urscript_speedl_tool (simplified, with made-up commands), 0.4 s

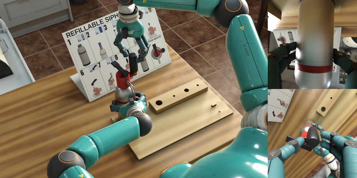R -51 770 929, 1 100 0, 92 -1 -40, 33, tips 0 -25 145, 12 25 146, -12 25 146. L -83 956 899, -22 44 87, -97 1 -26, 64, tips 0 45 145, 12 -36 147, -12 -36 147. Base. Camera 1916, -4 71 71, 100 6 0

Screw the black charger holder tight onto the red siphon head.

right: speedl(in_tool([-0.003, 0.000, 0.000, 0.00, 0.00, -2.17]), a=5)
right: rq_move(187)
right: set_thumb([0.000, 0.000, 0.000])
right: set_index([0.000, 0.000, 0.000])
right: set_middle([0.000, 0.000, 0.000])
left: speedl(in_tool([0.000, 0.000, 0.000, 0.00, 0.00, 0.00]), a=5)
left: rq_move(156)
left: set_thumb([0.000, 0.000, 0.000])
left: set_index([0.000, 0.000, 0.000])
left: set_middle([0.000, 0.000, 0.000])
set_base([0.000, 0.000, 0.000])
